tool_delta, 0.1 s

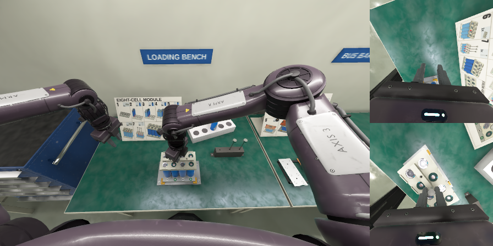R -32 561 268, 0 100 0, 50 0 87, 19. L -334 513 330, 0 100 0, 32 0 95, 31. Base. Camera 738, 0 75 66, 100 0 0

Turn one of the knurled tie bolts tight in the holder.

R501500499501501554481 L500500500 B500500500
